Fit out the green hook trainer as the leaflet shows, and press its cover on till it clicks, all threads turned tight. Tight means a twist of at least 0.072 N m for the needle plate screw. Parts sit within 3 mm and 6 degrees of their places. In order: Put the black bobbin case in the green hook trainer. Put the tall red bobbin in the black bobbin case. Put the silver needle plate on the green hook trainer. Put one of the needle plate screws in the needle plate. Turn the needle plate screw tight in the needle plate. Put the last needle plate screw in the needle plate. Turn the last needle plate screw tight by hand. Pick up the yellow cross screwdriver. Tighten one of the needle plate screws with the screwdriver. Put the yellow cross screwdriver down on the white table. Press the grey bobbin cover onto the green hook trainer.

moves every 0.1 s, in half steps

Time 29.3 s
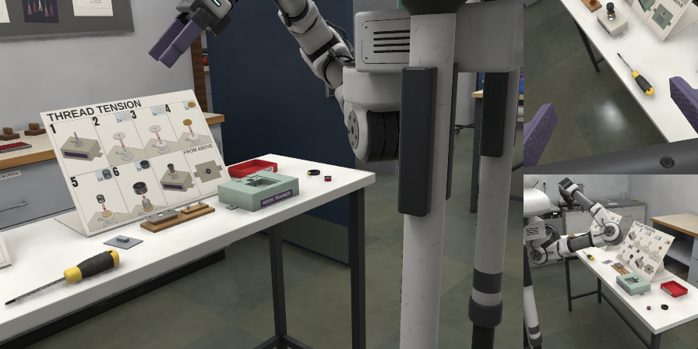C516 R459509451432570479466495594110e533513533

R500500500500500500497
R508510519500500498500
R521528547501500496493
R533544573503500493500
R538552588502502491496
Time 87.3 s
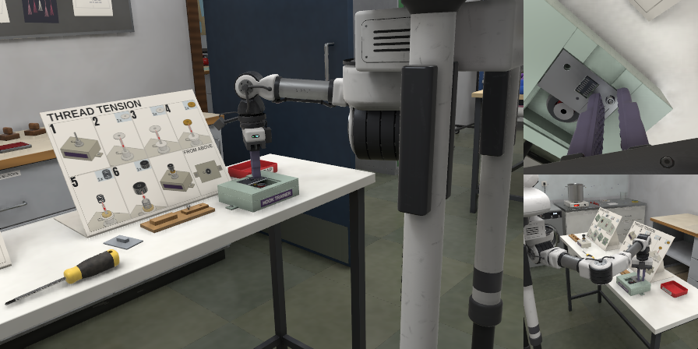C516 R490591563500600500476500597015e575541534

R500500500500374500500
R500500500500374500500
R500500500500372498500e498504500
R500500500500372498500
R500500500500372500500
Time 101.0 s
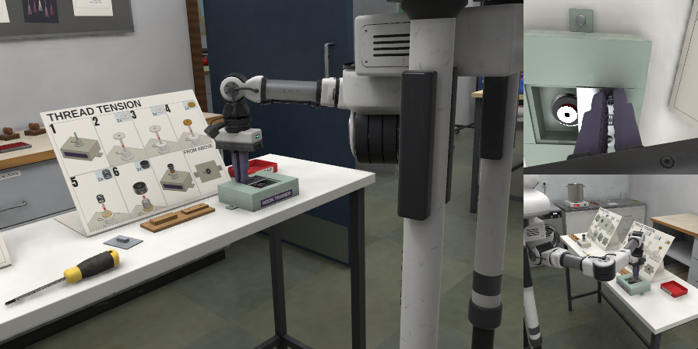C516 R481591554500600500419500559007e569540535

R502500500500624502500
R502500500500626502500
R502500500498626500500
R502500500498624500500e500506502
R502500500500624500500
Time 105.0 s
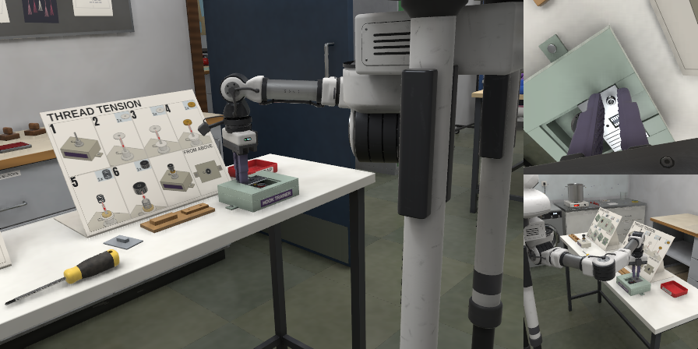C516 R481591554500600500447500585014e569539535

R500500500500374498500
R500500500500372500500
R500498500500380500500
R500500500500422500500
R500500500500468500500
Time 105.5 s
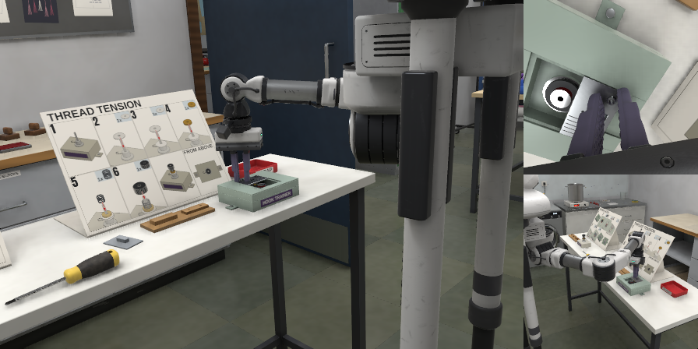C516 R481591554500600500401500511014e569540535

hold
hold
hold
R500500500502500500485
R500500500502508500500
R500500500500550500500
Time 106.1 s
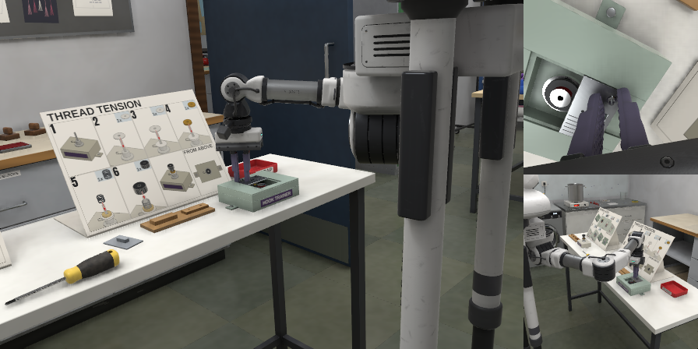C516 R481591554500600501401500515009e569540535

R500500498498596500500
R502500500498622500500
R502500500500628500500e498504502
R502500500500628500500
R502500500500628500500
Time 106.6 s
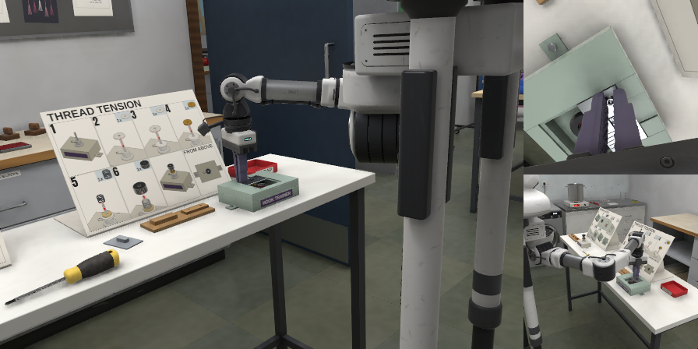C516 R481591554500600500465500593008e569540535

R502500500500628502500
R502500500500628502500
R502500500500628500500
R502500500498628500500
R502500500500628500500e502502500
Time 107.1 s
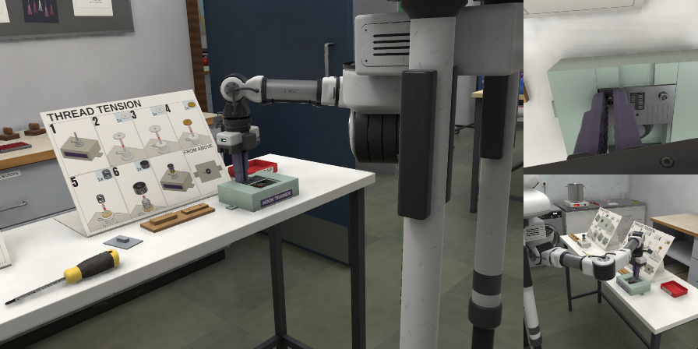C516 R481591554500600500569500573008e569539535

R502500500500628500500
R502500500500628500500
R502500500500628500500
R502500500500628502500e502500500
R502500500500628502500
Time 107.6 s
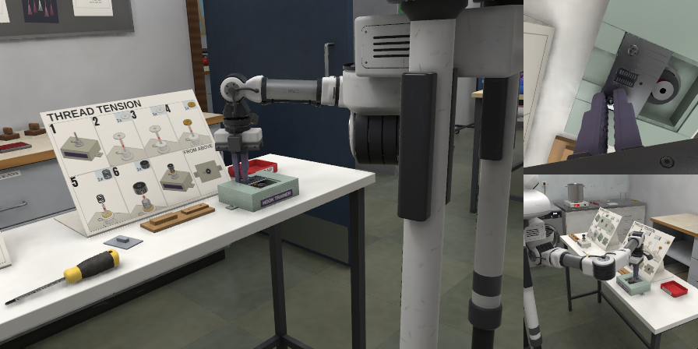C516 R481591554500600501595500470008e569539535

R502500500498628502500
R502500500498626500500
R502500500498626500500e498500500
R502500500500620500510
R502500500500578500507
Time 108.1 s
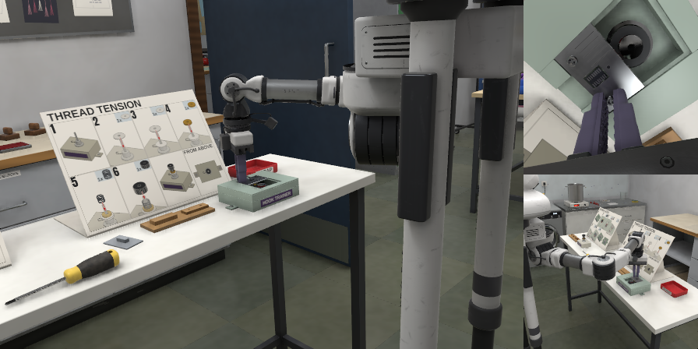C516 R481591554500600500519500402008e569539535

R502500500500532500500
hold
R500500500500492500500
R498500500500450500500
R498500500500404498500
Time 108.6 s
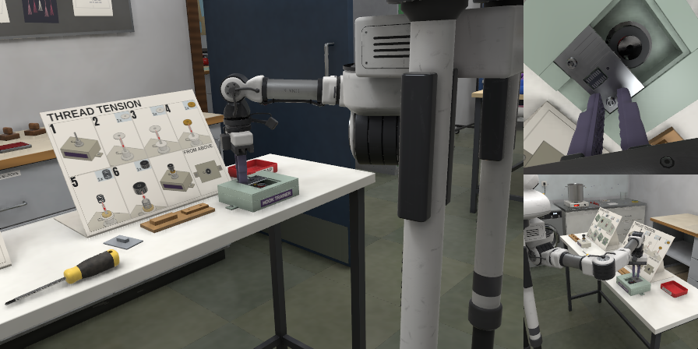C516 R481591554500600500535500406015e569539535

R500500498500378498500e498508502
R500500498500374498500
R500500500500372500500
R500502500500372500500
R500500500500372500500
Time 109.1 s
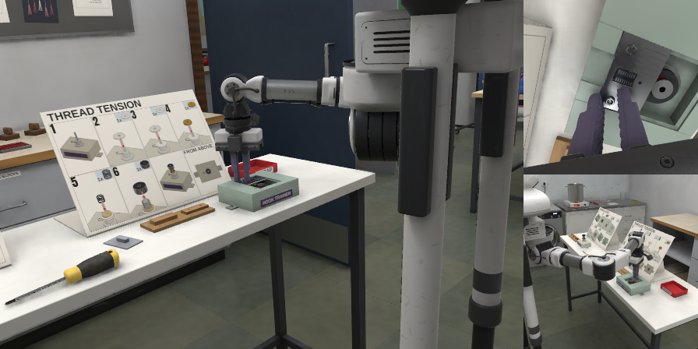C516 R481591554500600500599500489015e569539535

R500500500502372500500e498506500
R500500500502372500500
R500500500500372498500
R500498500500374498500
R500500500500374498500
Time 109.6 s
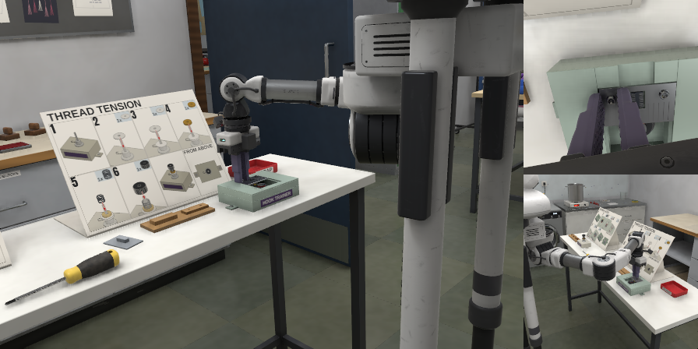C516 R481591554500600500553500585015e569539535

R500500500500372500500
R500500500500372500500
R500500500500372500500e502510502
R500500500502372500500
R500502500500372498500
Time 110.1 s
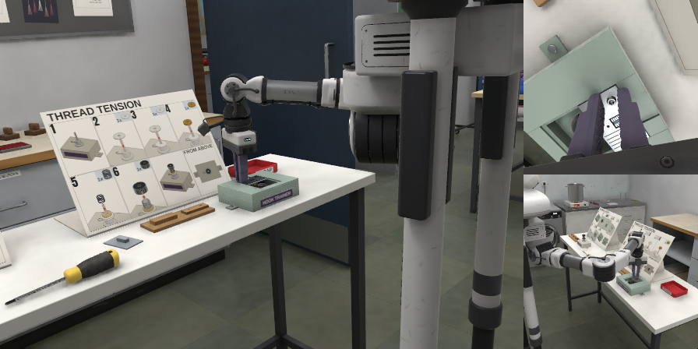C516 R481591554500600500447499585015e569540535

R500500500500374498500
R500500500500374498500
R500500500500372500500
R500500500500372500500
R500500500500372500500e500506502
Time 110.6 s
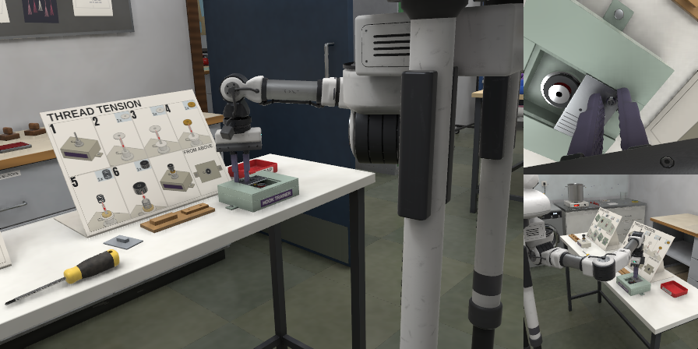C516 R481591554500600500401500490015e569540535

R500500500500372498500
R500500500502380498500
R500500500502422500500
R500500500500468500500
hold
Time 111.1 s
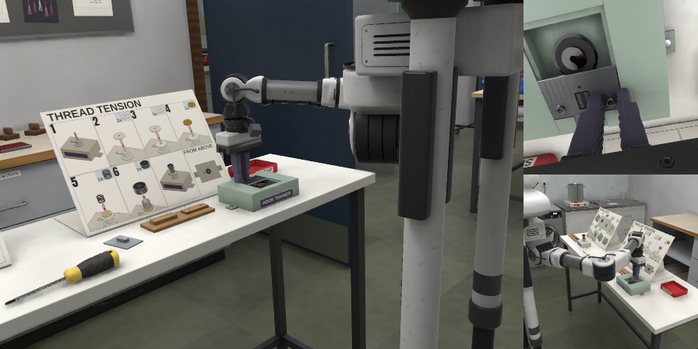C516 R481591554500600500430500429015e569540535

R500500500
hold
R500500500500500500485
R500500500
hold
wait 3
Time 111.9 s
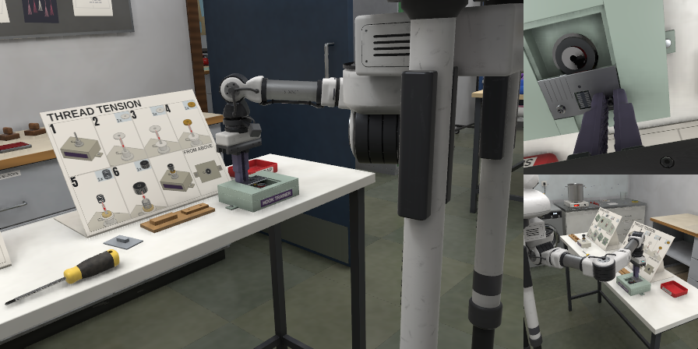C516 R481591554500600500430500429008e569540535

R500500500500528500500
R500500500500574500500
R500500500500612502500e500504502
R500500500500626502500
R500500500500628502500
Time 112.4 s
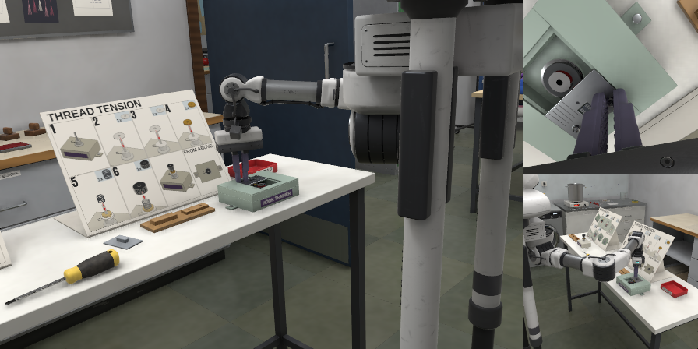C516 R481591554500600500401500487008e569540535

R500500500500628502500
R500500500500628502500
R502500500500626502500e502506502
R502500500500626502500
R502500500498628502500
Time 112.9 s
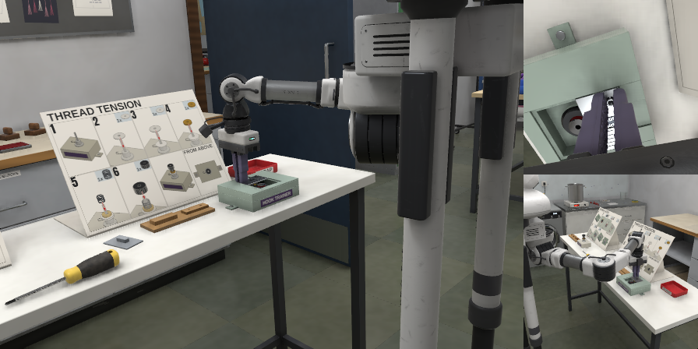C516 R481591554500600500445500583008e569540535

R502500500498628502500
R502500500500628500500
R502500500500628500500
R502500500500628500500
R502498500500628500500e502500500
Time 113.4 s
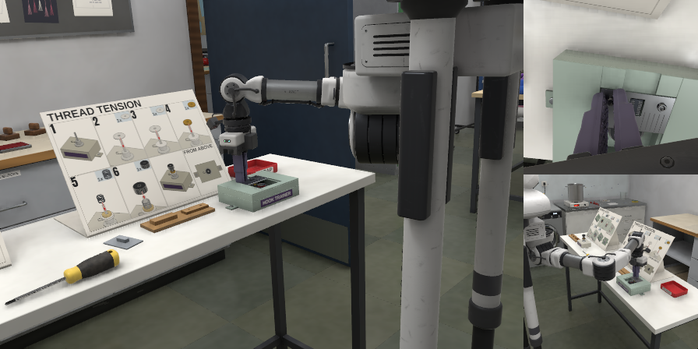C516 R481591554500600500551500586008e569539535

R502498498498628500500
R502498498498626502500
R502498498500626502500
R502498498500628500500e502500500
R502498498498628500500
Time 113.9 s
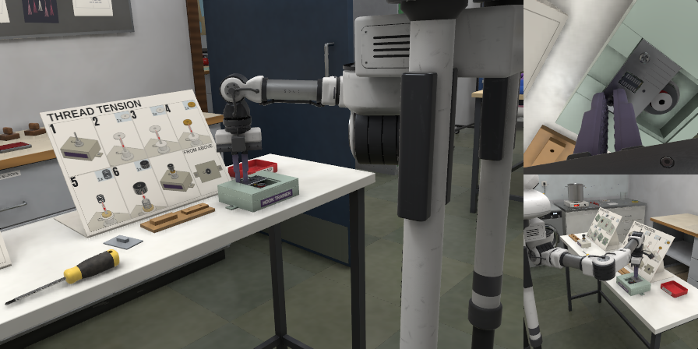C516 R481591555500600501600500492008e569539535

R502498498498628500500
R502498498498628500500
R500498498500628502500e500500500
R500498498500626502500
R500498498498600502510
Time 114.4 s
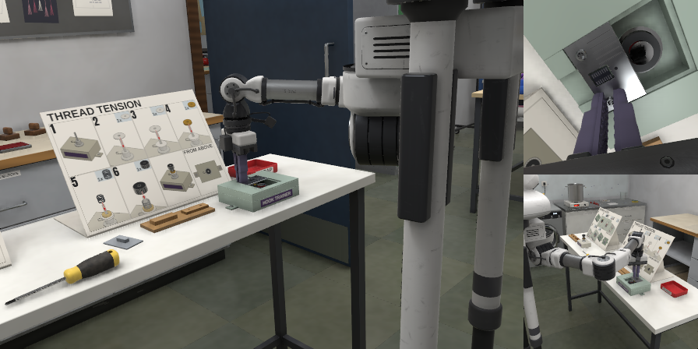C516 R481591554500600500536500407008e569539535

R500498498498554500507
R500498500500516500500
hold
R500500500500472500500
R500500500500426500500
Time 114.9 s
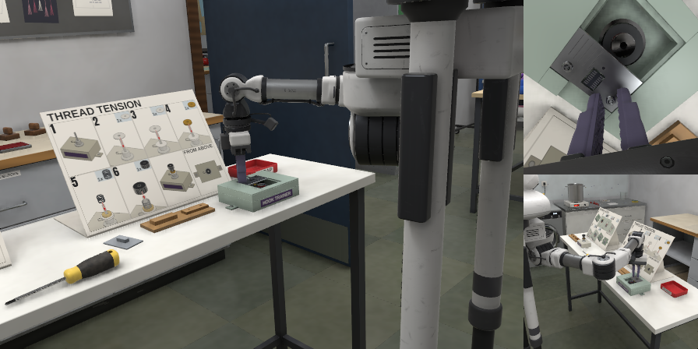C516 R481591554500600500519500402015e569538535

R500500500500388498500
R500500500500374498500
R500500500500372498500
R500500500500372500500
R500500500500372500500e500512502
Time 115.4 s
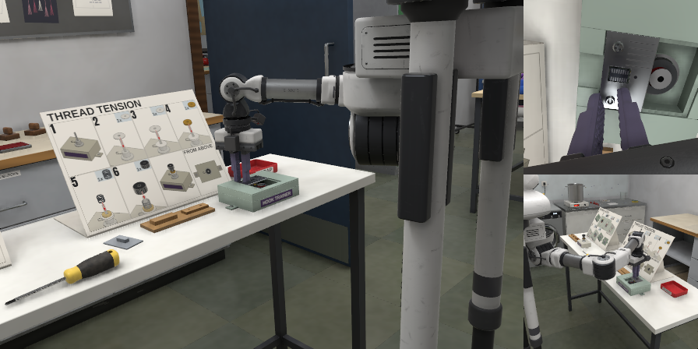C516 R481591554500600500595500468015e569538535

R500500500500372500500
R500502500500372500500
R500502500502374498500
R500500500502374498500
R500500500500372500500e500506500
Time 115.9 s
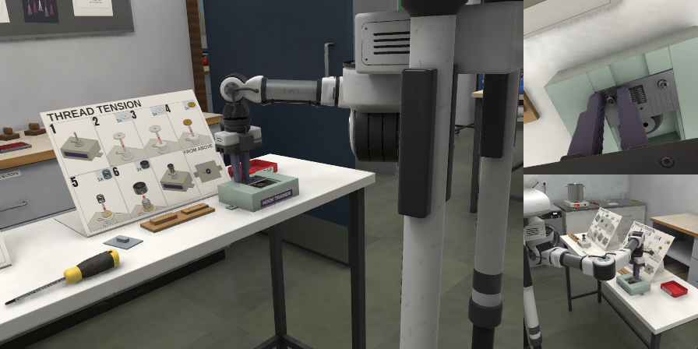C516 R481591554500600500571499571015e569539535

R502500500500372500500
R500500500500372498500
R500498500502372498500
R500500500500372498500
R500500500500374500500
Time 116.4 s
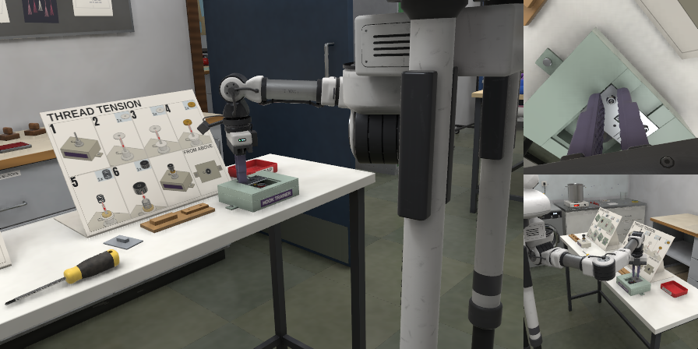C516 R481591554500600500467500594015e569539535

R500500500500374500500e500508502
R500500500500372498500
R500502500500372498500
R500500500500398498500
R500500500500446500500
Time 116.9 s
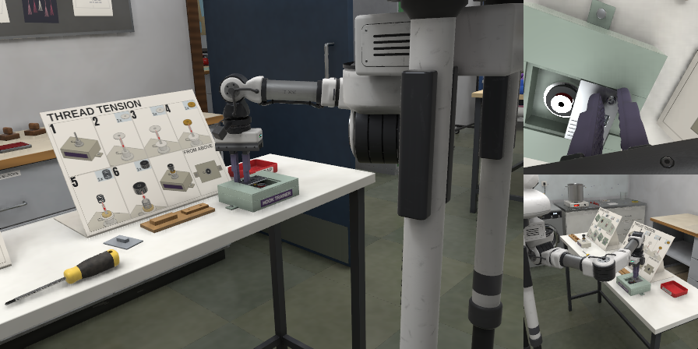C516 R481591554500600500402500518015e569540535

hold
hold
hold
R500500500500500500485
R500500500500508500500
R500500500500550500500
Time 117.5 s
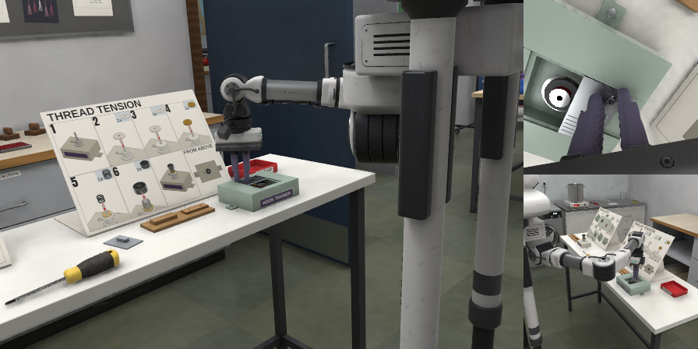C516 R481591554500600500401500512015e569540535

R500500500500596500500
R500500500500622502500e500506502
R502500500500628502500
R502500500500628502500
R502500500500628500500
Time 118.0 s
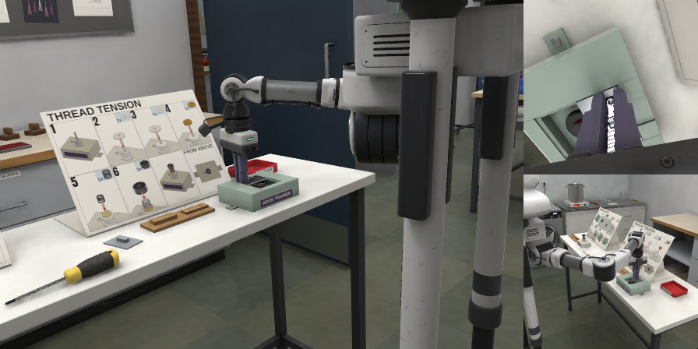C516 R481591554500600500455500589007e569540535

R502500500498628500500
R502500500498628502500
R502500500500626502500
R502500500500626500500e502500500
R502500500500628500500
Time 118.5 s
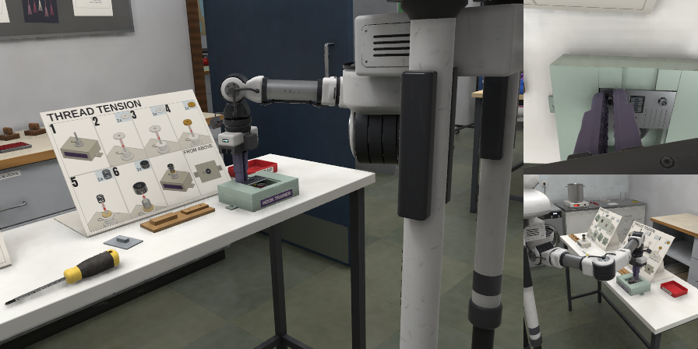C516 R481591554500600500560500580007e569539535

R502500500500628500500
R502500500498628500500e498504502
R502500500498628500500
R502500498500628500500
R502500498500628500500
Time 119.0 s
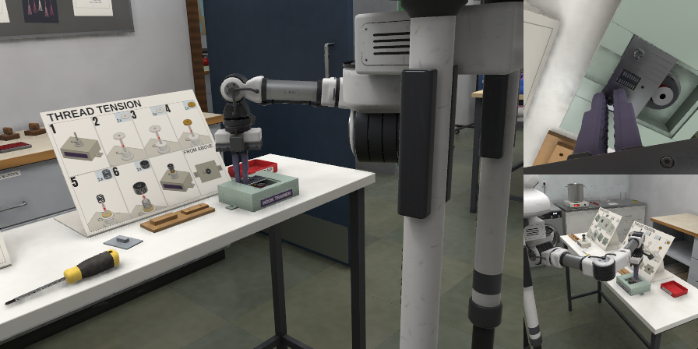C516 R481591554500600500598500480007e569540535

R502498498500626500500
R502498500498626502500
R502498500498628502500
R500498500500620500510e502500500
R500498500500578500507
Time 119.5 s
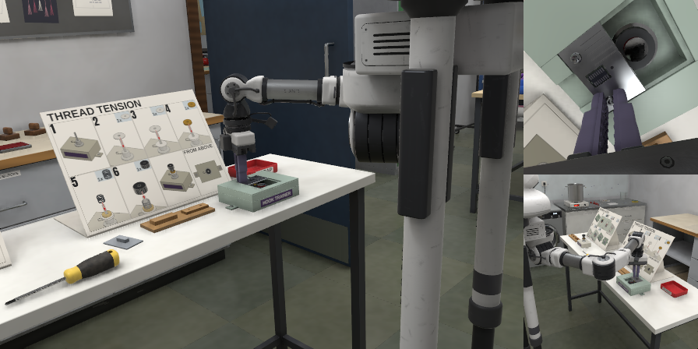C516 R481591554500600500527500404007e569539535

R500498500500532500500
hold
R500500498500492500500
R500502500500450500500
R500500500500404498500
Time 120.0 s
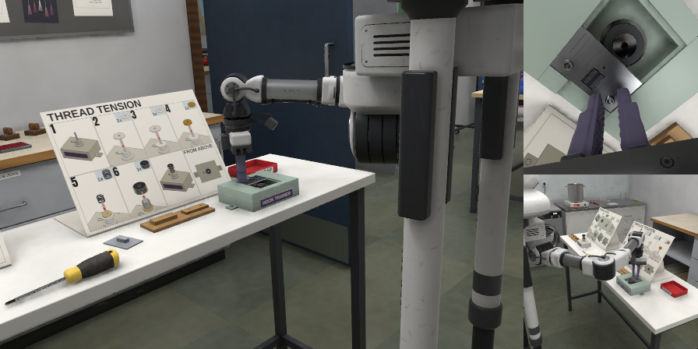C516 R481591554500600500526500403014e569539535

R500500500500378498500
R500500500500372498500
R500500500500372500500e504506499
R500500500500372500500
R500500500500374500500
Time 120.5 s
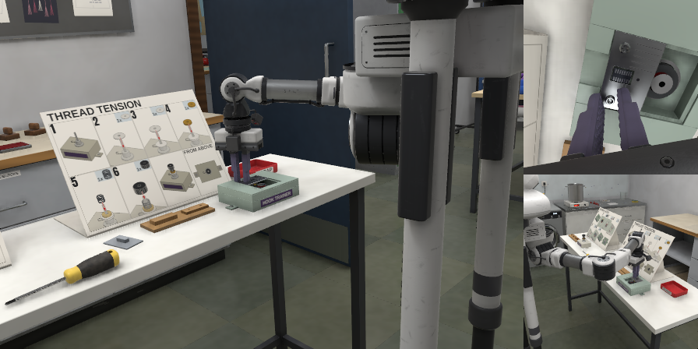C516 R481591554500600500598500478014e569539535

R500500500502374498500
R500500500502372500500
R500500500500372500500e500510502
R500500500500372498500
R500500500500372498500
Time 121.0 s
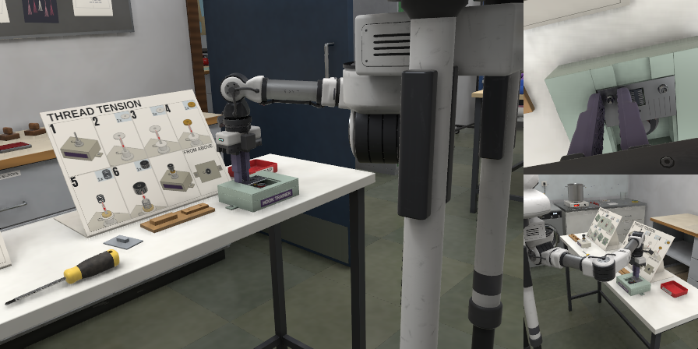C516 R481591554500600500562500578014e569540535

R500500500500372498500
R500500500500374500500
R500500500500372500500
R500500500500372500500e502504500
R500500500500372498500
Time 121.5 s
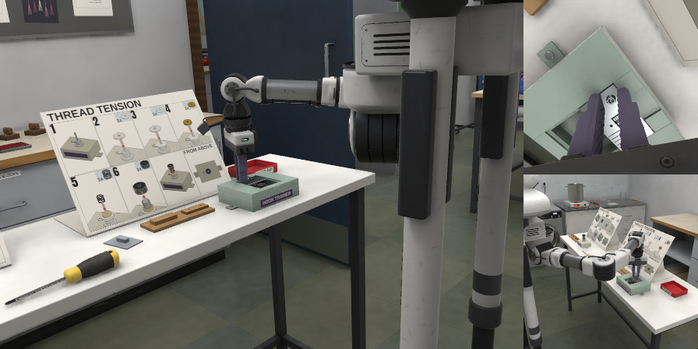C516 R481591554500600500457500590014e569540535

R500502500500374498500
R500500500500372500500
R500500500500372500500
R500500500500372500500e500506502
R500500500502372498500
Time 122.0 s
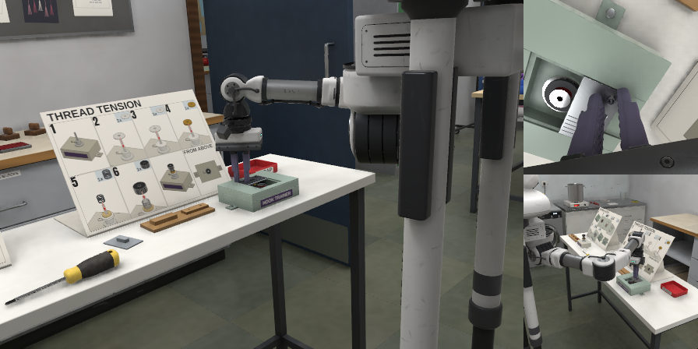C516 R481591554500600500400500501014e569540535

R500500500500372498500
R500500500500382498500
R500500500500422500500
hold
hold
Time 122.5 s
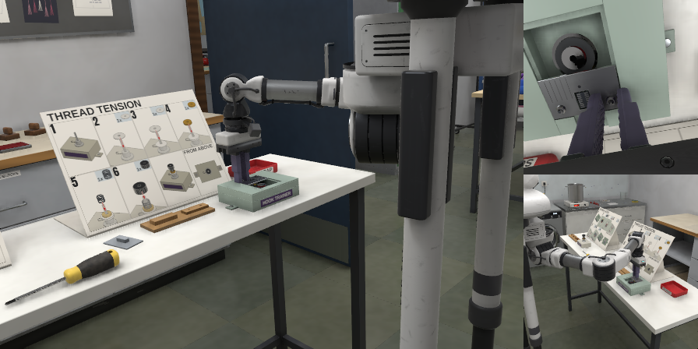C516 R481591554500600500429500429014e569540535

hold
R500500500500500500485
hold
hold
hold
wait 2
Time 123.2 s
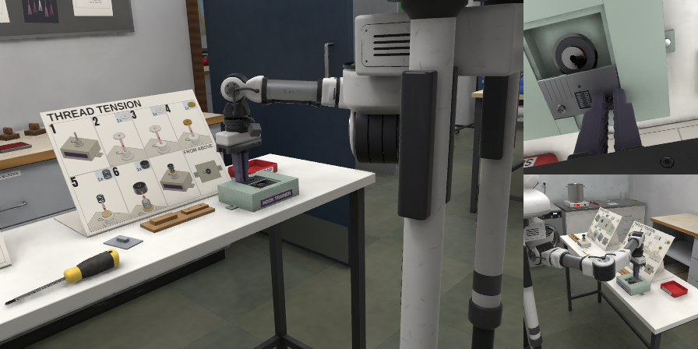C516 R481591554500600500429500429007e569540535

R500500500500526500500
R500500500500574500500e498506502
R500500500500612500500
R500500500500626500500
R500500500500628502500
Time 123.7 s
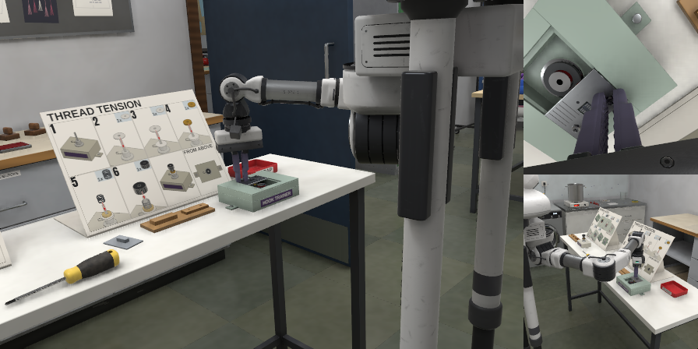C516 R481591554500600500401500487007e569540535

R500500500500628502500
R502500500500628502500
R502500500500626500500e500506502
R502500500500626500500
R502500500500628502500
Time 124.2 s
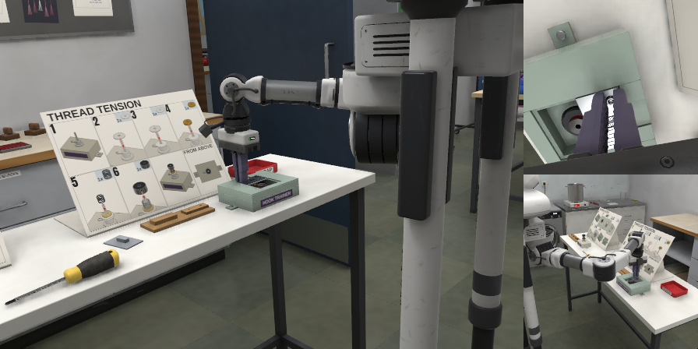C516 R481591554500600500445500583007e569540535

R502500500500628502500
R502500500500628502500
R502500500498628500500
R502500500498628500500
R502500500500628500500
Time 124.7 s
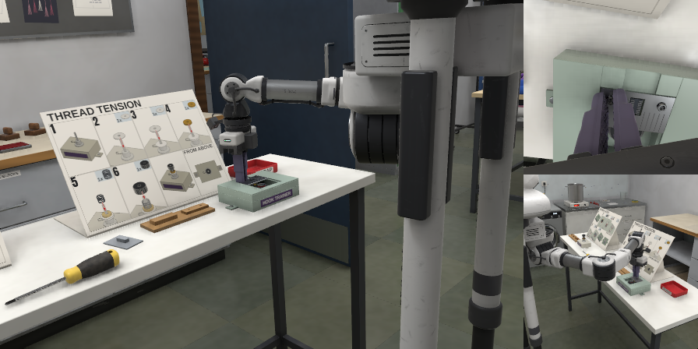C516 R481591554500600500551500586007e569539535

R502500500500628500500e502500500
R502500498500628500500
R502500498500626500500
R502500498500626500500e502500500
R502500498498628500500
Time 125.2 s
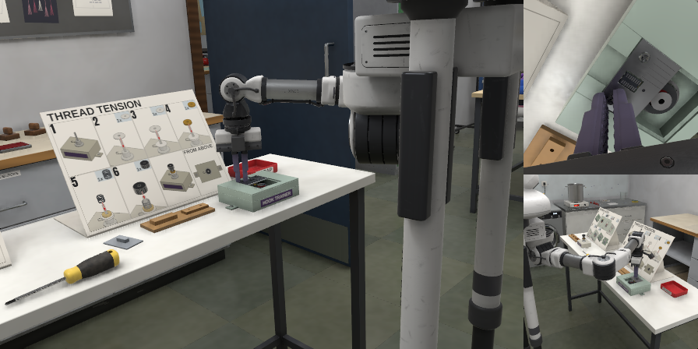C516 R481591554500600501600500492007e569539535

R502500498498628502500
R502500498500628500500
R502500498500626500500e500500500
R500500498498626500500
R500500498498600502510
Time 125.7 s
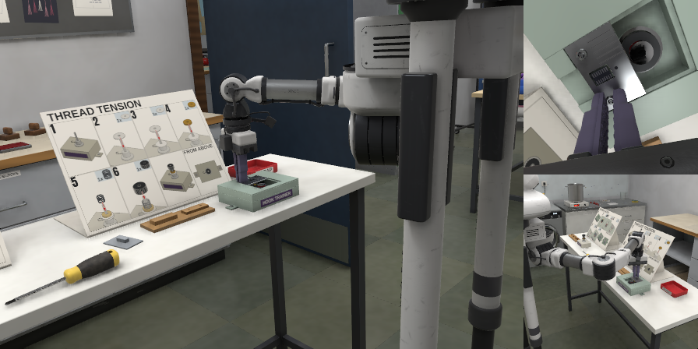C516 R481591554500600500537500407007e569539535

R500500498500554500508
hold
hold
R500500500
hold
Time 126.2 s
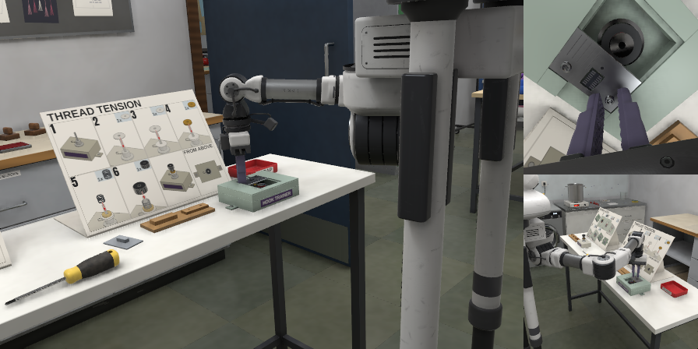C516 R481591554500600500514500401015e569538535

hold
hold
R500494500
R497486497
R485476479499496504503
R467470454498492509507
